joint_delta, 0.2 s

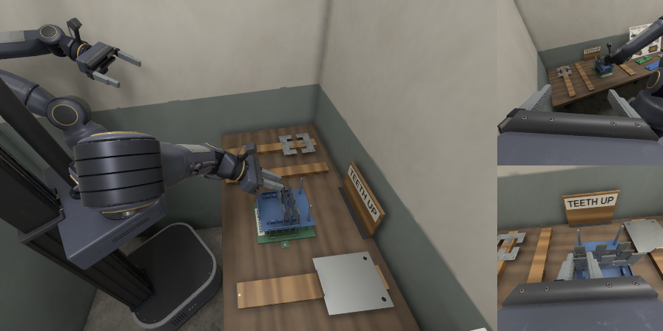R joints 81 38 59 134 29 -58 120, 425 -443 981, 66 -48 -57, -59 -81 0, 24. L joints -14 -39 7 140 39 37 109, 263 61 1241, 53 -74 -43, -84 -52 -14, 110. Torso joints 582. Base. Camera 95 -754 1508, 42 57 -70, 75 -66 -8

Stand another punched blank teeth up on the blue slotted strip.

R495512492499491491500476 B500500500
